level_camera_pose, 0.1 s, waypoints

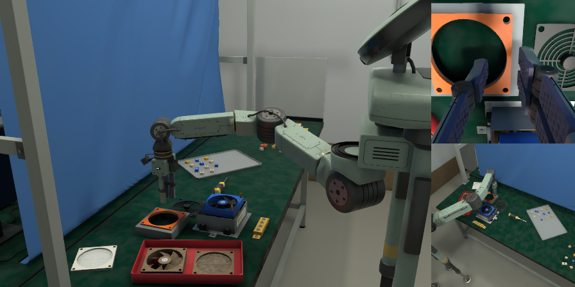R -186 614 1279, 0 100 0, 36 0 93, 31. Base. Camera 712, -1 31 95, 100 2 0
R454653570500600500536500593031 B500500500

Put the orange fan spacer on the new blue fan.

R457662571500600500535500594021 B501500500
